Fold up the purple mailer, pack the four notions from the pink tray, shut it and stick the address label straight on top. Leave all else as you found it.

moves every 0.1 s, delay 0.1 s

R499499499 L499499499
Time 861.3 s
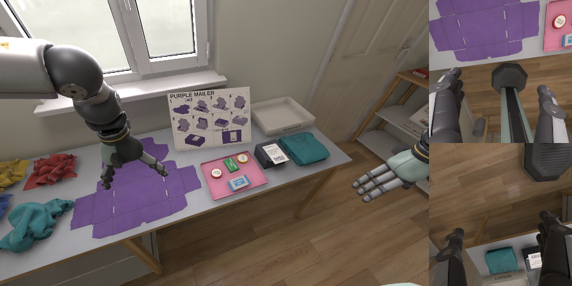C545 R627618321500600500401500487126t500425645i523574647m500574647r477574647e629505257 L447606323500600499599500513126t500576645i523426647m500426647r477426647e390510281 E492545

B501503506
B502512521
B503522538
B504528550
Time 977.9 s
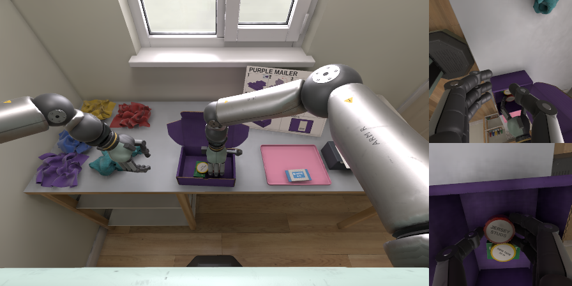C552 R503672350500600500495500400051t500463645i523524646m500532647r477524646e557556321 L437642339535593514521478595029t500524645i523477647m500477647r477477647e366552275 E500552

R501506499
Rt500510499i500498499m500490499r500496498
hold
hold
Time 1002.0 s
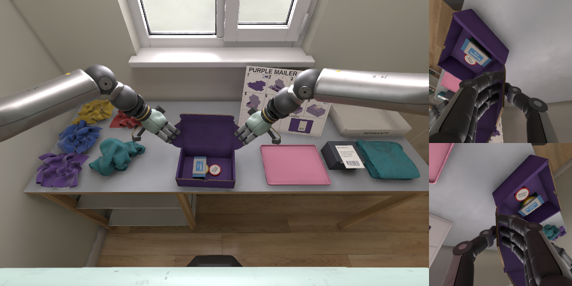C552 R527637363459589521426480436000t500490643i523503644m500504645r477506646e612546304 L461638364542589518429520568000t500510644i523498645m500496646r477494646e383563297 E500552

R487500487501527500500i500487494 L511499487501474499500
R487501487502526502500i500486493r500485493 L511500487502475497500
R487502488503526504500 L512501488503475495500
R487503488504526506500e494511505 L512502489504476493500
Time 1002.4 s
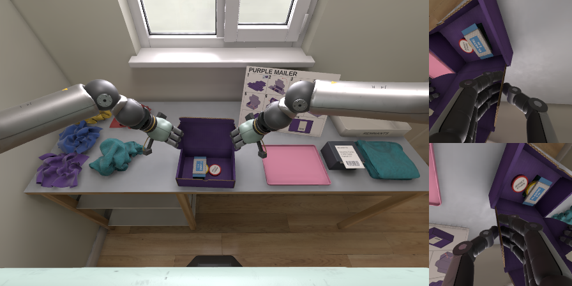C552 R523637359467587537408479466000t500490643i523504645m500505645r477505646e612549304 L465639360536587534411521540000t500510644i523497645m500496646r477494646e379567292 E500552

R486504489506525508500e492511506 L512503489505477492500
R486505489507524509500 L512503489506477490500
R487505490507522509500 L512503490507479490500
R491504493505514506500i500484491 L508502494504487493500t500471482i500517491m500518491
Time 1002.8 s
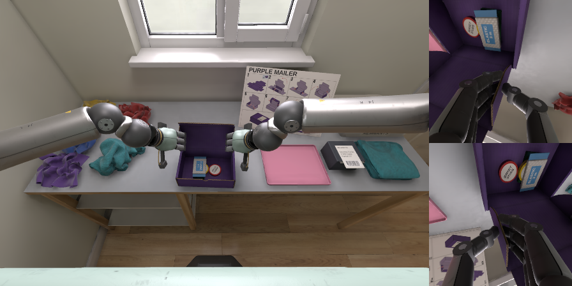C552 R518638356474578556405469498000t500491643i523505646m500505646r477505646e609555307 L469640357531579553405531510000t500509644i523496646m500495646r477494646e377573288 E500552

hold
R498502498500500501500t500527483i500483490m500485492r500484492
hold
hold
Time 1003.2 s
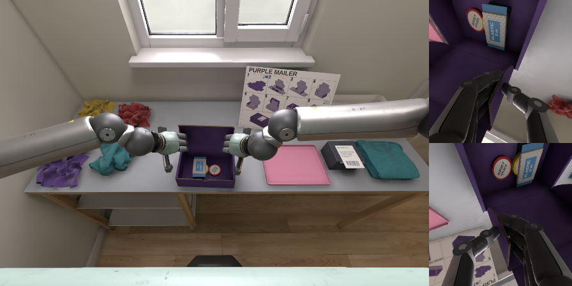C552 R517639355474577559406467502000t500491643i523505645m500505646r477505646e608556307 L469640356531577555406533506000t500509643i523496646m500495647r477494646e377574287 E500552

R499502495500499500500 L503501495502500500500
R499503491502499500500 L503502491503499500500e499502498
R499504489505498499500 L503504488505500499500e495504492
R499506488508498499500 L503506488509500499500e492509485
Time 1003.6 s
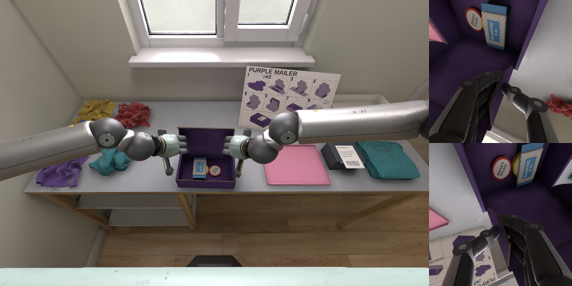C552 R517639352474573563405468499000t500491643i523505645m500505646r477505646e609557307 L469641353530573561406533506000t500509643i523496646m500495647r477494646e375575285 E500552

R498508487511498500500 L503508488512501499500t500472483i500519490m500519490
R498509488513498500500e506512494 L503509488513502500500
R497509489512498499500e499505500 L502509489512502500500e494520477
R499508492509498499500t500526484i500481489e493499505 L501508492510502500500e497520480
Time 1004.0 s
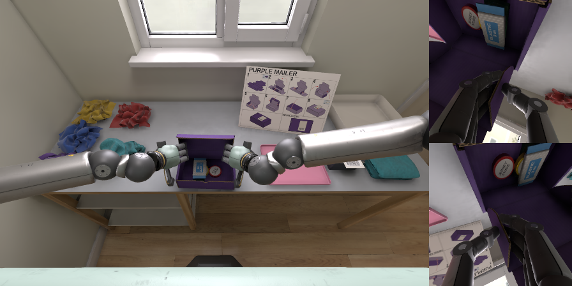C552 R517642349474563574405469493000t500491643i523505645m500505646r477505646e610562305 L469643350531563572406532512000t500509643i523495647m500495647r477495646e371581275 E500552

R498508493508498500500 L501508494508503500500e500518484
R499507494508498499500 L501508494508503500500e501517486
R499507495508497499500e472503516 L500508495509502501500i500520488e503517489
R499507495508497499500e483528505 L500508495508502501500e504517490
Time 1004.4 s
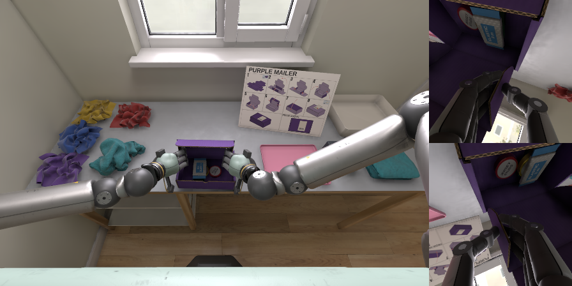C552 R517644347473554580405471488000t500491643i523505645m500505646r477505646e601560311 L469645348532553578406531517000t500509643i523496647m500495647r477494646e372588269 E500552

R501508495508498498500e488540499 L501508495508503501500
R501508496508498498500e488539497 L502508496508503501500
R501509495510497498500e486539496 L501510495509503502500
R499511493512496498500e496551483 L500512494512504502500
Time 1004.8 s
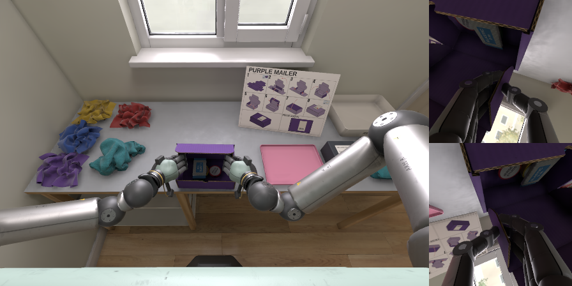C552 R517647345472543586405475481000t500491643i523505645m500505646r477505646e596576311 L469648346534542584407527525000t500509643i523496646m500495647r477494646e373594266 E500552

R500512494513496497500e512557468 L500513494513504503500
R502511494513496496500e514547467 L500513494513504503500
R502509496510497497500t500525485i500480488e509528478 L501510495510504503500
R500505498505498498500e504512489
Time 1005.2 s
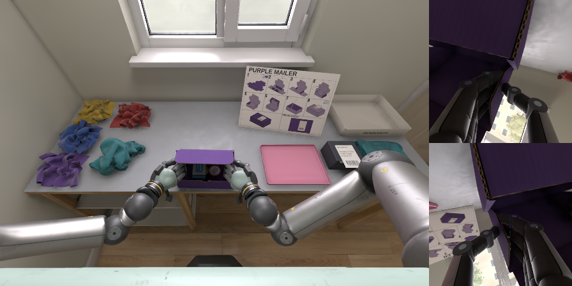C552 R518651343470531590405482474000t500491643i523505645m500505646r477506646e600595299 L467652344537530588407519532000t500509643i523496646m500495647r477494646e375599263 E500552

hold
L502503499
hold
L502503499500502501500t500484492i500511494m500511495r500509496
L500503499500505501500t500498500i500501500m500501500r500501500
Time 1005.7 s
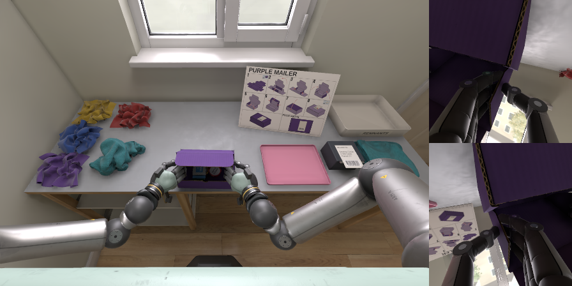C552 R518651343470530590405483474000t500491643i523505645m500505646r477506646e601596297 L468652344537529588407519532000t500509643i523496646m500495647r477494646e375599262 E500552

L499504498500507501500t500501500i500499500m500499500r500499500
L498504496500508501500
L498504491500507501500t500501499i500500499m500500499r500500499
L499501481500506500500i500499499m500499499r500500499
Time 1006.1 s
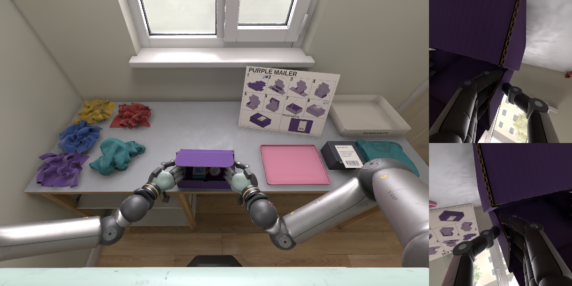C552 R518651343470530590405483474000t500491643i523505645m500505646r477506646e601596297 L466652343544529585410519540001t500512644i523494647m500493647r477492647e372595261 E500552

L500497474500505500500t500503499i500496500m500496499r500496499
L500495471500505501500t500509500i500488500m500489499r500490499
L497494473499505503500t500515501i500486501m500485500r500485500
L492493478497507507500t500515501i500485500m500485500r500486500
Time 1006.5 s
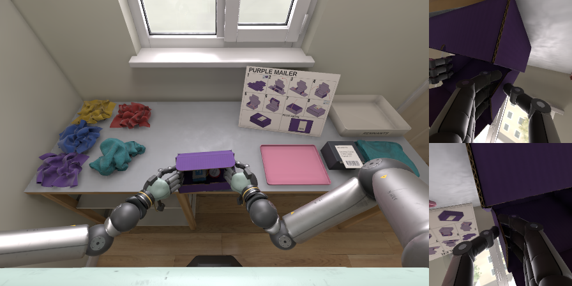C552 R518651343470530590405483474000t500491643i523504645m500505646r477506646e601596297 L466651331551531580414518547016t500519644i523486646m500485646r477484646e367590256 E500552

Rt500525486m500485493r500483491 L487492485494510512500t500514501i500486501m500487501r500488501
L481490493490512518500t500512500i500487500m500488500r500489500
L478489498488514522500t500510500i500489500m500490500r500491500
L478488500489514523500t500506500r500494500
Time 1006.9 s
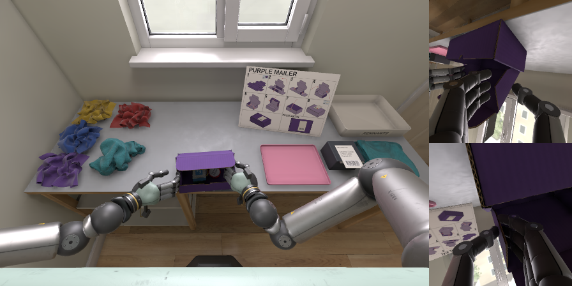C552 R518651343470530590405483474000t500491643i523504645m500505646r477506646e601596297 L460648327553550569419506558043t500532645i523472647m500472647r477472646e359571251 E500552

L480485502490514523500t500502500m500497500
L487480504492515523500t500499500
L492473507494516525500
L502465510497517526500
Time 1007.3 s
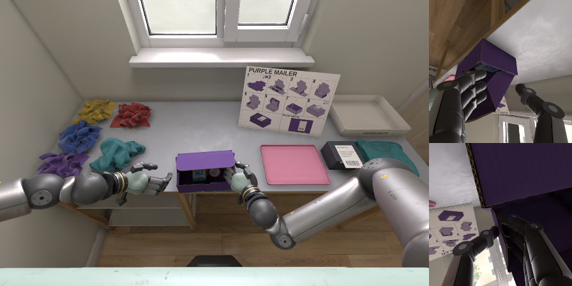C552 R518651343470530590405483474000t500491643i523504645m500505646r477506646e601596297 L452641327544575550435488575050t500536645i523467647m500467647r477468646e359562255 E500552

L510459514499518526500e523493567
L520461515500517525500e535488581
L530467515501515523500e547477585
Rt500525486i500480488 L542476513501514520500e561462584
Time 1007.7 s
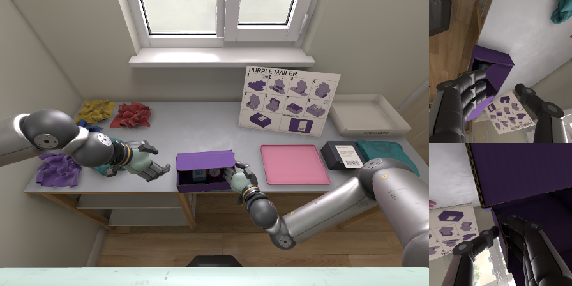C552 R518650343470530590405483474000t500491643i523504645m500505646r477506646e601596297 L457626332526588540464470588050t500535645i523467647m500467647r477468646e372557285 E500552

L550486511501512518500e574453576
L554493509500510516500e581450562
L555495508500509514500e585450546
L549498506501508512500e580456529
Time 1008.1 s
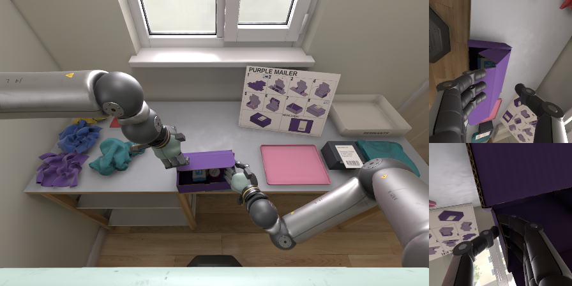C552 R518650343470530590405483474000t500491643i523503645m500505646r477506646e600596297 L480621337508592538491463593050t500535645i523467647m500467647r477468646e405536312 E500552

L543501503502507511500e573466518
L526508499504504507500e551478508
L511513496505502502500e531486502
L502509495504501500500
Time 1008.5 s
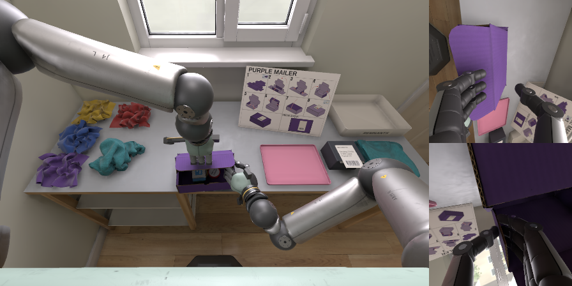C552 R518650343470530590405483474000t500490643i523503645m500505646r477507646e600596297 L492623338500591541502459591050t500535645i523467647m500467647r477468646e428524317 E500552

L499503497
hold
hold
R501501499500497500500t500520490i500485491m500489495r500485493 Lr500499500
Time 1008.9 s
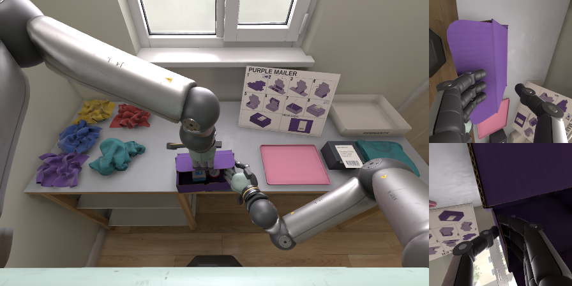C552 R518651343470530590405483474000t500490643i523503645m500505646r477506646e600596297 L493625337501590544503456590050t500535645i523467647m500467647r477468646e430524317 E500552

R502502498500494500500t500508497i500494497m500496498r500494498e516489497
R503502496500493500500t500499500i500501500m500501500r500499500 Lm500499500
R504502493500493500500r500500499e519491493
R503500484499493499500i500501500r500500499e520497486
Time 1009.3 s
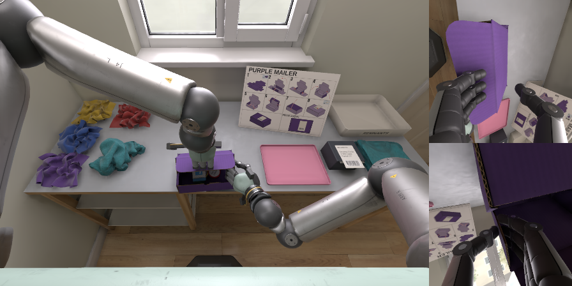C552 R519651342462529588408483466001t500489644i523505645m500507646r477509647e607593295 L493625337501590543503457590050t500535645i523467647m500467647r477467646e430524317 E500552

R503498474499494499500t500499499i500501499m500500499r500500499e520503480
R502496469500495500500t500498499i500502499m500502499r500502499e520507475
R503495470500495499500t500493500i500509500m500509500r500508500e522506472
R508493476497492494500t500487501i500515501m500516500r500512500e530488476
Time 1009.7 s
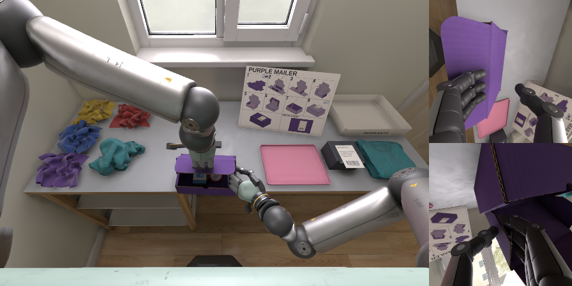C552 R520650332456531585410483460004t500487643i523507645m500508646r477509646e616595284 L493625337501590543503457590050t500535645i523467647m500467647r477467646e430524317 E500552

R513491484494489490500t500486502i500519501r500513501e537467480
R516490493492487486500t500491501i500511501m500510500e540451481
R518490498491485484500t500497501i500504501m500504500e536441484
R519491501491484483500e529437488
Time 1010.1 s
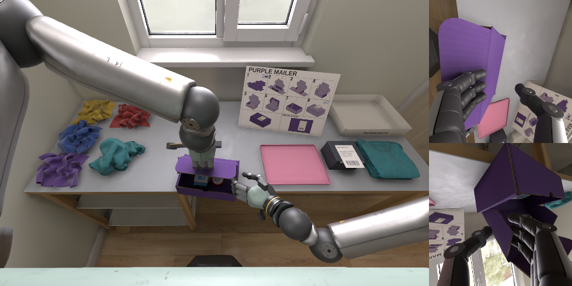C552 R527646326449549571417495444033t500475645i523524646m500525646r477522647e632577276 L493625337501590543503457590050t500535645i523468647m500467647r477467646e430524317 E500552

R517492505491484483500
R516494509491484484500 Li500499500
R515496517492482484500m500498500e501468505
R513499527492479484500m500497500e495479515
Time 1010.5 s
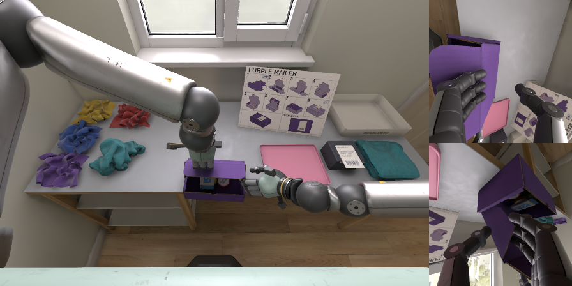C552 R533644329448567554431505427033t500475645i523523647m500526647r477523647e637558274 L493625337501590543503457590050t500535645i523467647m500467646r477467646e430524317 E500552

R510503539492477485500e484486530
R505505549493476487500m500496500e473484544
R500507556494475490500e462485553
R497508559495475492500m500496499e454489554
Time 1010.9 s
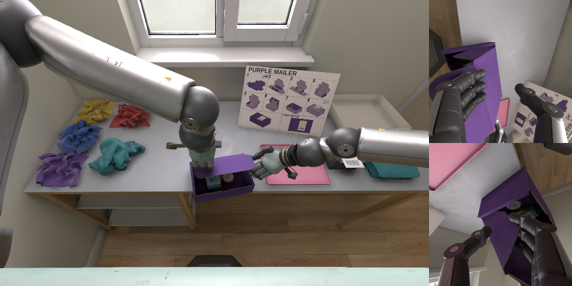C552 R537647345448581528462507408032t500475645i523523647m500525647r477523647e626552290 L493625338501590544503456590050t500535645i523467647m500467647r477469646e429524317 E500552

R495509558495476493500e445492554 Lr500497501
R494509555496477493500
R489511547497481494500m500495499 Lr500495501
R480513541498486495500 Lr500495501
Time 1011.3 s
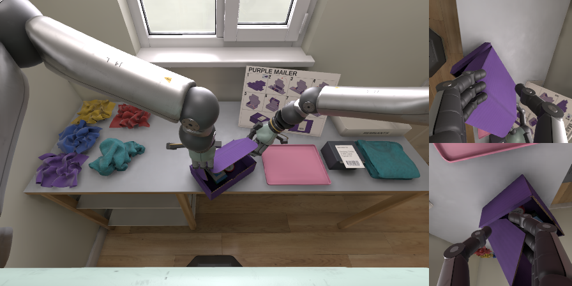C552 R534651369450587502498502400032t500475645i523523647m500524647r477523647e601550311 L493625337501590543502457590050t500535645i523467647m500467647r477469646e430524316 E500552

R470514528499493497500
R461515518501497498500m500496499 Lr500496501
R457517506i500505502 Lr500496501
R453518499i500509504
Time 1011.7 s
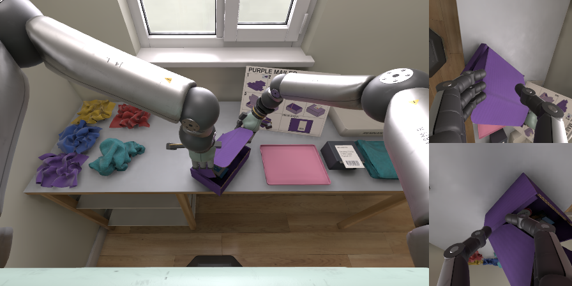C552 R521655381454588496509500400031t500475645i523515643m500523647r477523647e579555320 L493625337501590544503456590050t500535645i523467647m500467647r477467647e430524317 E500552

R452520494i500513505
R449521491i500516507
R462521490i500519508
R484518493i500523509m500494499
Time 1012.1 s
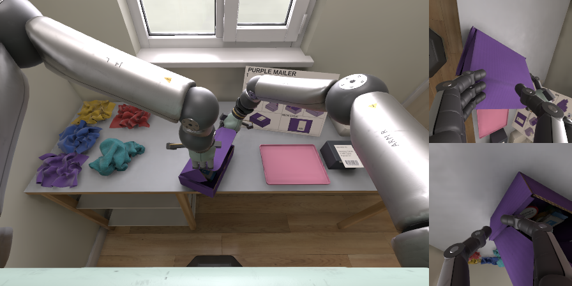C552 R502657380452588494510499400032t500475645i523509640m500524647r477524647e567559322 L493625338501590543503457590050t500535645i523467647m500467647r477466647e429525318 E500552

Ri500527509r500498499
Ri500530510 Lr500498500
Ri500533510 L499500501
Rt500496500i500541509m500497499r500503500 L503500509498499500500e504495499
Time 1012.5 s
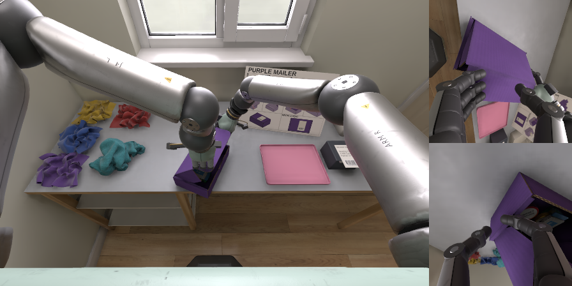C552 R501657381453588495509499400033t500475645i523510641m500525647r477523646e567559322 L493625338501590543503457590050t500535645i523467647m500467647r477466647e429525318 E500552

Rt500494500i500547507m500499498r500506500 L509500519495498500500e507496500
Ri500550506m500499498r500507500 L512500525493498500500r500499500e508502502
Ri500551505m500498498 L513501526492497499500e509506503
Ri500553504m500497499r500502500 L511502522494498499500
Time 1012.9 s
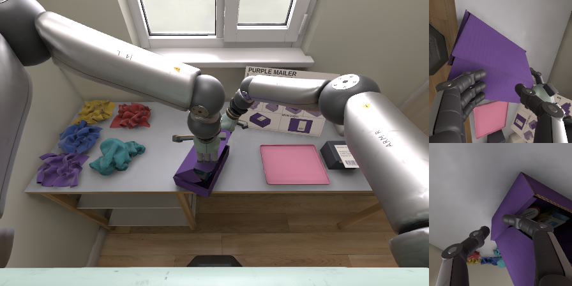C552 R501657381453588496509501400042t500470645i523513642m500530646r477531646e567558322 L498626347500594534499466594050t500535645i523467647m500467647r477465647e433525318 E500552

Ri500554503 L508504517496499500500
Ri500556502m500495499r500498500 L506507512498499500500r500501500
Ri500557501r500497500 L504510507
R498517492497501501500i500558501m500493500r500496501 L501507504
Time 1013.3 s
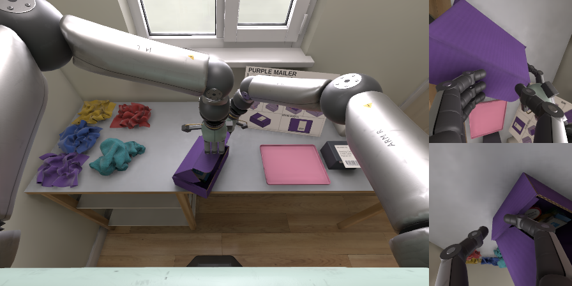C552 R500657381454589498509502400045t500469645i523515642m500531646r477533646e568558322 L502628352499595530498470595050t500535645i523467646m500467647r477466647e437527319 E500552

R499513492495501501500i500558501r500495501 L500505503i500499501r500501500
R500508493494501501500r500494501
R502503493493500502500m500492499r500493500
R503500493492500504500m500491499 Li500497502
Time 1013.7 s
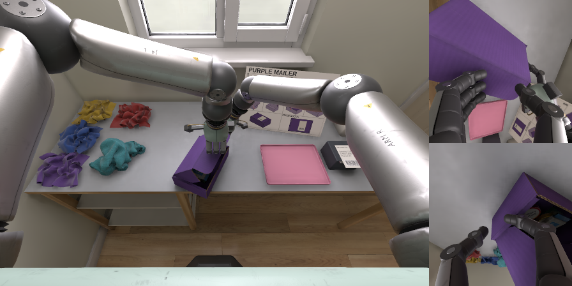C552 R501656381452588496510501400045t500469645i523516643m500531647r477532647e568558322 L502628352499596529498471596050t500535645i523469645m500467647r477467647e438528319 E500552

R504499493491501505500r500494500
R505500491490501506500m500489498r500494500
R505502490491500508500i500548498m500488497r500495499 Li500496502
R506502490492500509500m500487497 Li500496502
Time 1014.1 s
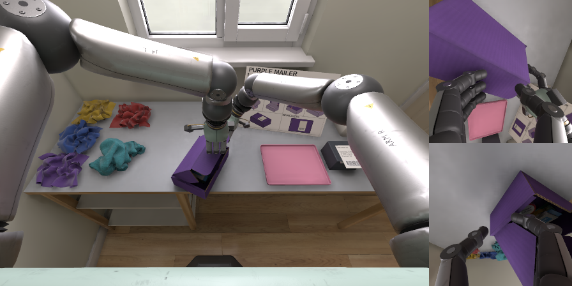C552 R502654378445582486512491401040t500469645i523555647m500527647r477526647e569560321 L503628352499596530498470595050t500535645i523468646m500467647r477467647e438528318 E500552

R508499493494501509500i500492500m500494498r500500499
R512496494496501509500i500469503m500498499r500503500
R515496493499500510500i500465502m500500499r500504500 Li500497502
R518496490500500510500i500476500m500501500r500505501
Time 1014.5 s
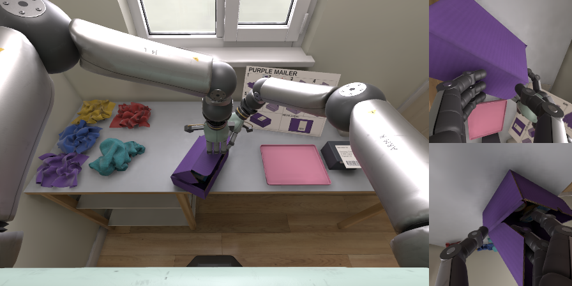C552 R506654375434573482513488402037t500469645i523542648m500524646r477526646e577563319 L503628352499595530498470595050t500535645i523467647m500467647r477467647e438528318 E500552

R519496490501500510500i500487499m500501500
R519497490502500509500m500504501 Li500497501
R520497489502500508500m500505501
R522497489502500506500r500499500
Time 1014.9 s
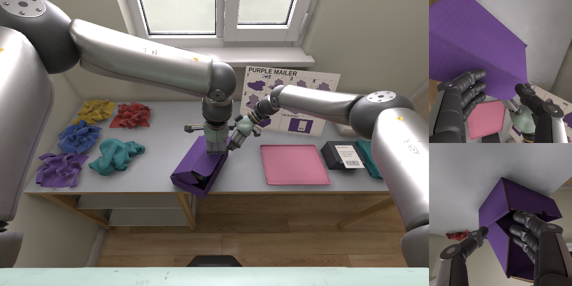C552 R515652371425564483515492401040t500469645i523530647m500526646r477530647e590566315 L502629352499595530498470595050t500535645i523466648m500467647r477467647e438528318 E500552

R522497489503500505500r500499500 Li500498500
R515498492502500503500
R506499496
Li500498500
